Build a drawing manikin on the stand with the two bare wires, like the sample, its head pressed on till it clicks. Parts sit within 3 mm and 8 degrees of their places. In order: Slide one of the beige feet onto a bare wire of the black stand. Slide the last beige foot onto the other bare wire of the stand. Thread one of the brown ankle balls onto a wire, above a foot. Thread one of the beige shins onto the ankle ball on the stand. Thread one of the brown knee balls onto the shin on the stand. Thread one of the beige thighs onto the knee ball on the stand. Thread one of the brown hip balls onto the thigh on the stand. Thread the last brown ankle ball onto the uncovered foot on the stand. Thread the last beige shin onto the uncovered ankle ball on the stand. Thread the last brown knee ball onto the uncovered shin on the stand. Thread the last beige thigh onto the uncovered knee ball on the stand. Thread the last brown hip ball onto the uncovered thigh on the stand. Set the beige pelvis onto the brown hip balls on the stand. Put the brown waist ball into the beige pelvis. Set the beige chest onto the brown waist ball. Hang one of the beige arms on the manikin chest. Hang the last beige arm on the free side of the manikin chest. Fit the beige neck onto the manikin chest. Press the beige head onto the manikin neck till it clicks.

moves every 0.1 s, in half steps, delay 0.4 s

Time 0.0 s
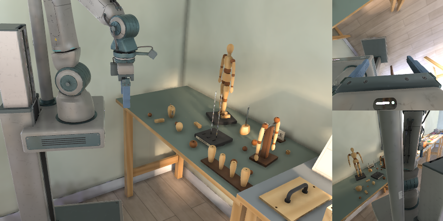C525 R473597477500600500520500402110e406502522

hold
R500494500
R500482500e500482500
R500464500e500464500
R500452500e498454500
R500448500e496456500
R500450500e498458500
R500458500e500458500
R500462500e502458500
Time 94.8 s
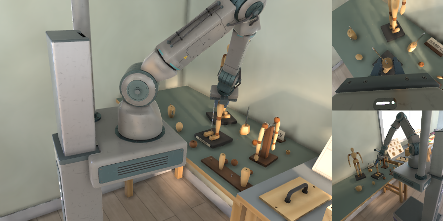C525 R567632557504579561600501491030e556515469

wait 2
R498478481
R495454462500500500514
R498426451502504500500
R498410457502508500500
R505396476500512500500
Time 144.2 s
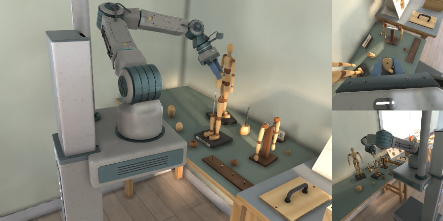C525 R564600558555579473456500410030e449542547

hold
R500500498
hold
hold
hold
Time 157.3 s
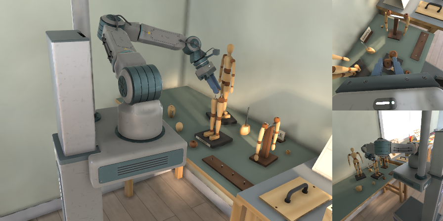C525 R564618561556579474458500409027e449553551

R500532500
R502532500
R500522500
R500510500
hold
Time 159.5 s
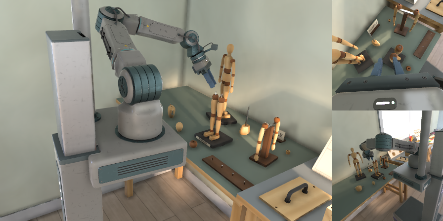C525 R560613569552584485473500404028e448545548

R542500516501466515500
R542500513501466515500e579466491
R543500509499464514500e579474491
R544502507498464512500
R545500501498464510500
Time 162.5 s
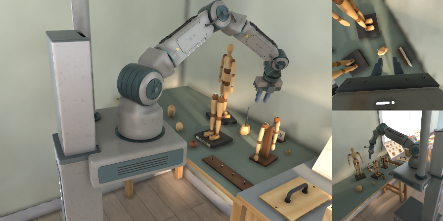C525 R615633571492593537598501518028e547535525

R496546499515468507500
R494548501515468507500
R491548504515466509500e535580491
R488550508512468511500
R481546515511476508500
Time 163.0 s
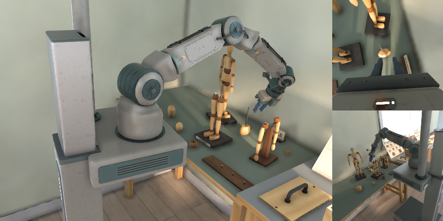C525 R615644571477587544589501545028e557545520

R478538518507484505500
R485520511
R493508505
hold
R500500500
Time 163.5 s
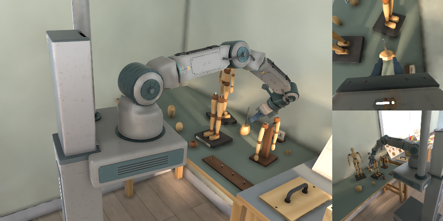C525 R611656573459579545574500567028e565564517

hold
hold
hold
R487512512
R477522524
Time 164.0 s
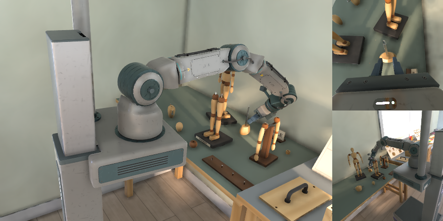C525 R610658575458579545573501568028e565567518

R472528529
R476524526500502498500
R485514515
hold
hold
R500500500500500500472
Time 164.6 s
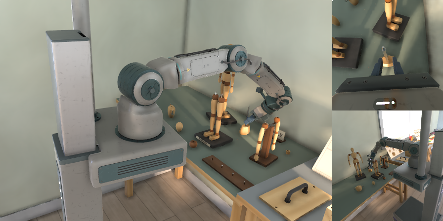C525 R606662579458579545573501568028e564569520

hold
hold
hold
hold
hold
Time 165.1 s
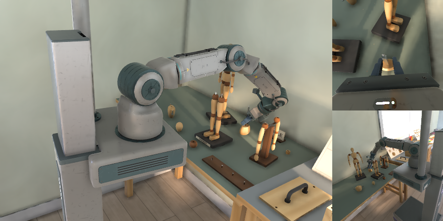C525 R604664581459579545574500568019e563569521

R498474500500502500500
R498446500500506500500
R494428499500518500500e479416502
R489430496500530500500
R485430493500534500500
R485432491500536500500
R487434493500536500500
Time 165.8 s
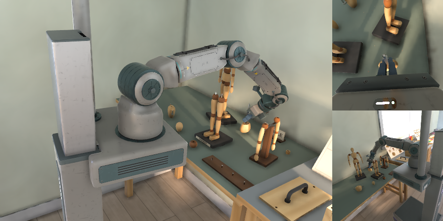C525 R604659581460579546575500566005e562563521

R487434495500536500500
R487432493500536502500e451420488
R487434491500536502500
R485436491500536500500
R485436493500536500500
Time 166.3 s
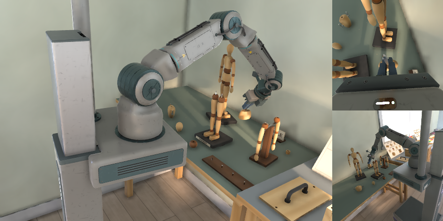C525 R601641579476579556592499540005e554537519

R484436491500538500500
R482440490500538500500
R478444487498536500500
R476446485498536500500
R475448485500536500500
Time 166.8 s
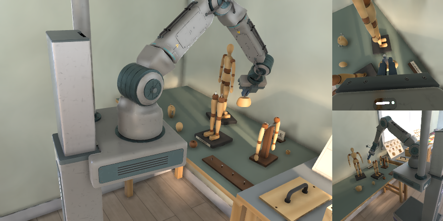C525 R597624577495579561600500508005e541517515

R471450482500536500500
R467456481500536500500
R464460478500536500500
R460466476500536500500
R454472474500536500500
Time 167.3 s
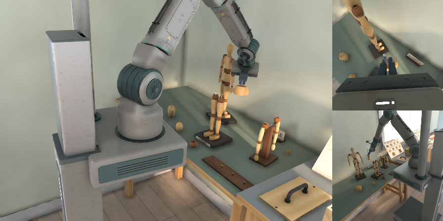C525 R591609574516579559596500474005e525502508

R450478474500536502500
R451482472498534502500
R456486475498530500500
R463490480500524500500
R469494484500522500500
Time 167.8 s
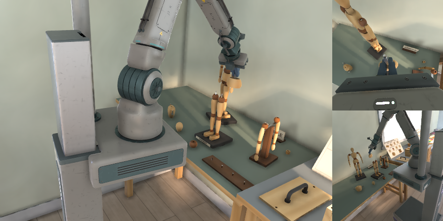C525 R581599568535579550582500443005e509492500

R473498482500520500500
R474512487500516500500
R482522488500512500500
R491518492
hold
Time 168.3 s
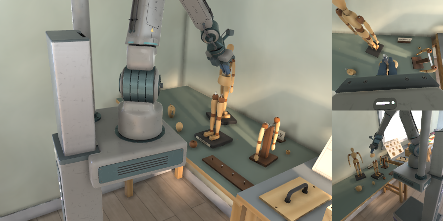C525 R569595561547579539564499423005e488489500

hold
R500500502500502500500
hold
hold
hold
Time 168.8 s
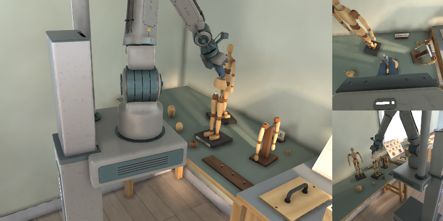C525 R566598559550579535558499419005e487490502

hold
R500502500
R500504500
R500508500
R500510500
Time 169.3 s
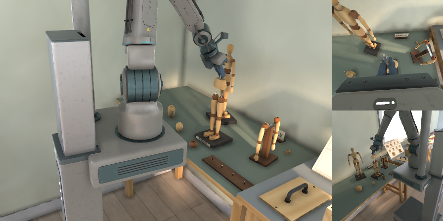C525 R566598560550579535558499418005e486490503

R500512500
R500512500
R500512500
R500512500
R500512500
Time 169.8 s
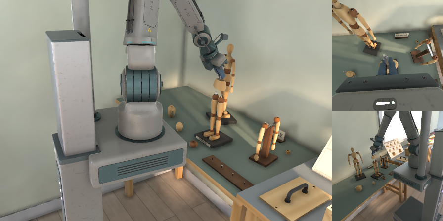C525 R566600560550579535558499418005e488490502

R500512500
R500510500
R498510500
R498512500
R500512500
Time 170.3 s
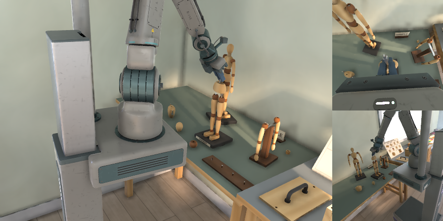C525 R566603560550579535558499418005e493490502

R500510502
R500508500
R500508500
R500506500
hold
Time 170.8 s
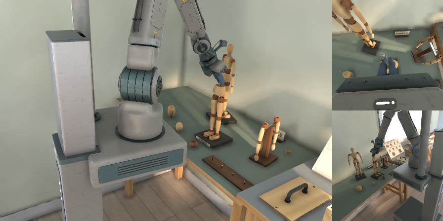C525 R566606560550579535558499418005e497490502

hold
R500502500500500500510
R500502500500500500509
hold
hold
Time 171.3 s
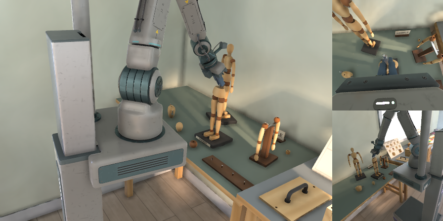C525 R566608560550579535558500418005e500491502

R500498500
hold
hold
hold
R487482491
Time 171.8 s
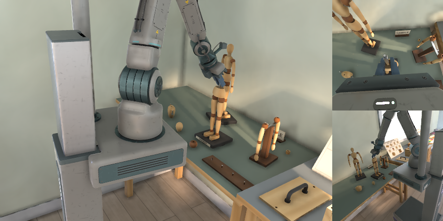C525 R566608560550579535558499418014e500491502

R473466480
R457472471500504500500
R448498465500514500540
R448538465500524500540
R457576471500530500540
R466602475500530500511
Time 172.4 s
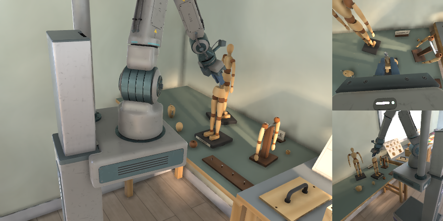C525 R563605558550579535558499418014e495489499

R467610479500530500500
R464606478500532500500
R464604478500532502500
R464606478500532502500
R466606477500532500500
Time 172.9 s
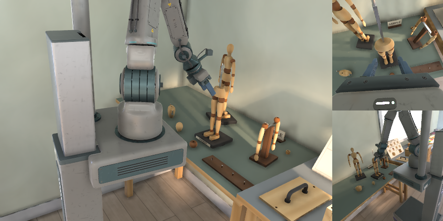C525 R551617550556579524540500408059e490492507

R465604479500530500500
R467604479500530500500
R477592483502524500500
R492574488502514500500
R504546493500506500500
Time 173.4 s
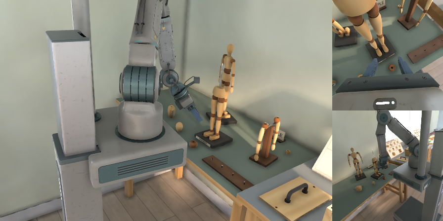C525 R542645544561579507512500401059e490512535

hold
R500502500
hold
hold
hold
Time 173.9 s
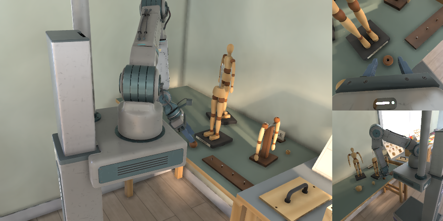C525 R538666540562579496494500400059e491533550

hold
R508516502
R514532501
R516536499
R515530499
R508518500
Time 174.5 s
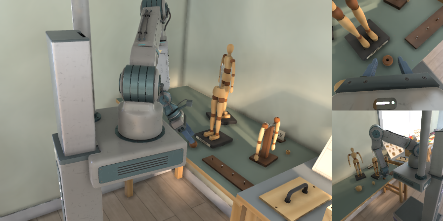C525 R538667540561579496494500400059e491533551

hold
hold
R500500500500500500495
hold
R500500500500500500495
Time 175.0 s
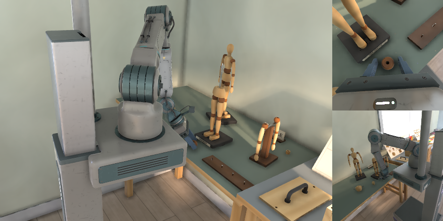C525 R541674540561579496494500400059e495541554

hold
R500500500500500500495
hold
R500500500500500500495
hold
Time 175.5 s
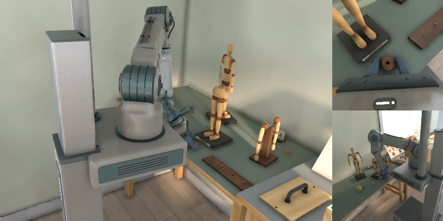C525 R541674541561579496494500400049e495541554

R500498500500500500495
hold
R500500498500500500495
hold
hold
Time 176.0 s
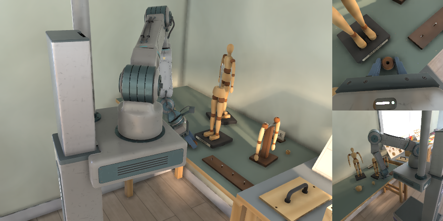C525 R541674541561579496494500400039e495541554

hold
R500474502
R501448504500498500500
R502422511500492500500
R503408517500486500500
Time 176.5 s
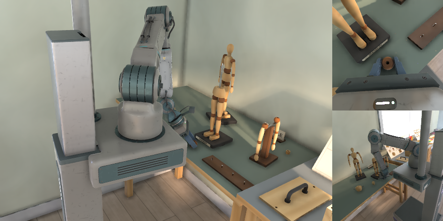C525 R541674540561579496494500400035e495541554

R502398523500484500500
R502396523500482500500
R503396525500482500500
R505398525500482500500
R503398525500482500500
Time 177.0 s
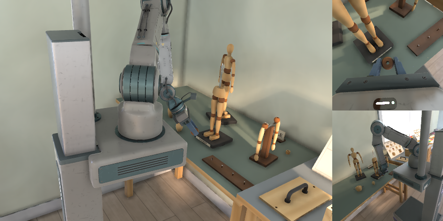C525 R541657543561579501501500400035e492526546

R503398525500480500500
R505396525500480500500
R507398526500480498500
R509398524500480498500
R516398524500480500500
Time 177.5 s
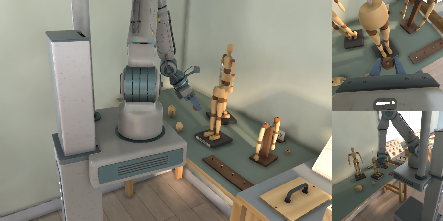C525 R542629550560579511518500402035e486502524

R524398521500480500500
R533402519500480498500
R544408515498478498500
R557416511498478500500
R570424506500480500500
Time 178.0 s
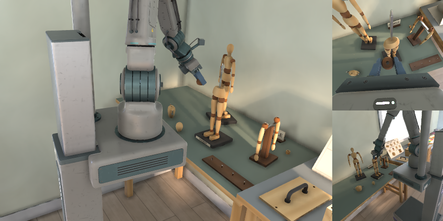C525 R545602556557579522535501406035e487488496

R575438503500482498500
R559470502500486498500
R538500502500490498500
R518510502
hold
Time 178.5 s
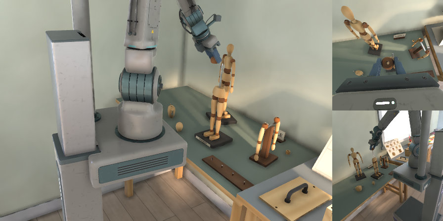C525 R559580559552579532551501414035e491484479

hold
hold
hold
hold
hold
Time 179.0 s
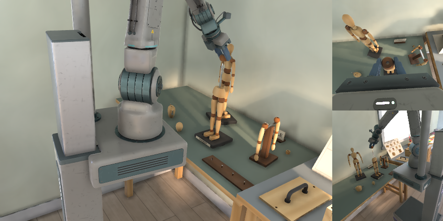C525 R566579560551579535556500417035e492484480

R500502500
R500506500
R498510498
R498510498
R498510500
R498512500
R498512500
R500512500
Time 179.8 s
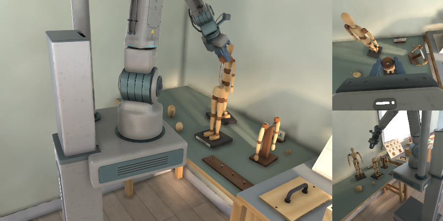C525 R566580559551579535556500417035e492484481

R500512500
R500512500
R500512500
R500510500
R500508500
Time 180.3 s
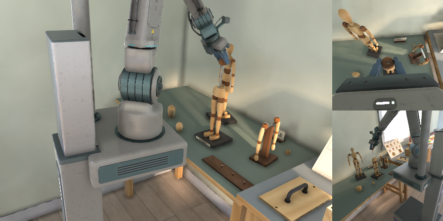C525 R566583559551579535556500417035e493485482

R500506500
hold
hold
hold
R500522498
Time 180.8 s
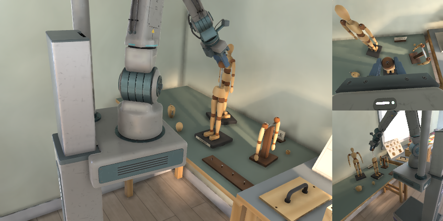C525 R565586559551579535556500417035e493485484

R500546500e493510545
R500570502e478520579
R498578502498500502500e456534609
R498570500e442544615
R498554500500500500500e448546598
R502536498e466536567
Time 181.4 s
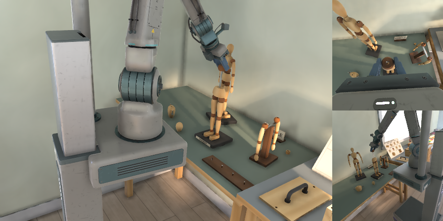C525 R566591559551579535556500417035e493486489

R502522498e482524541
R500512498e492512519
Re499504506
hold
hold
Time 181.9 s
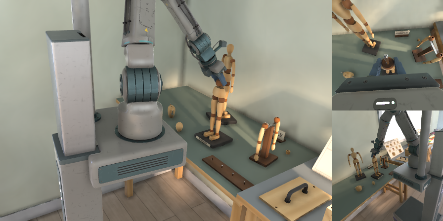C525 R565607559550579535556500417035e482496514

R500500500500500500510
R500500500500500500507
hold
hold
hold
